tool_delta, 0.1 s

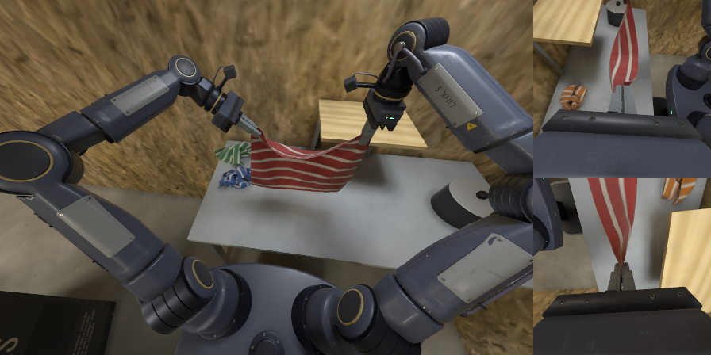R 271 328 389, 0 100 0, 13 0 99, 2. L -30 332 429, 76 64 -10, -13 0 -99, 2. Base. Head 8 52. Camera 729, 0 79 61, 100 0 0

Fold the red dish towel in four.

R497503504500500500498 L499497504500500500498 B500500500 E499500
